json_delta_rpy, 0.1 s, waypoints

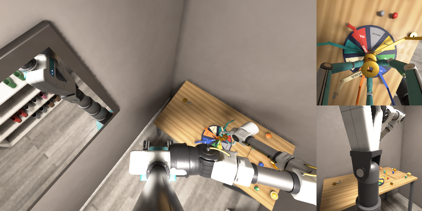R 184 -536 946, 0 0 -100, -65 76 0, 39, tips 0 -23 198, 22 14 199, -24 15 199. Base. Camera 26 -12 2026, 36 1 -93, 1 -100 -1

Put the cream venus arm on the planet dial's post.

{"arm": {"position": {"x": 0.5, "y": -0.4, "z": -41.1}, "rotation": {"roll": -0.5, "pitch": -0.1, "yaw": -0.6}, "grip": 0.14, "thumb": {"thumb_x": 0.0, "thumb_y": 26.7, "thumb_z": -9.0}, "index": {"index_x": -40.8, "index_y": -20.5, "index_z": -18.0}, "middle": {"middle_x": 40.8, "middle_y": -20.3, "middle_z": -17.0}}, "base": {"forward": 0.2, "left": 0.2, "turn_left": 0.0}}
